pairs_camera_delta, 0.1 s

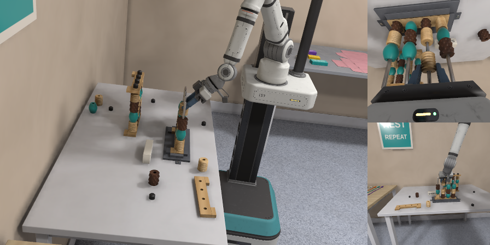R 6 -73 1689, -76 58 30, 0 46 -89, 37. Base. Camera 916, 12 -88 -46

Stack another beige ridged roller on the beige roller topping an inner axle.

position x=-1 y=+13 z=+7 rotation rx=-0.1 ry=-0.1 rz=+0.0 grip=-37
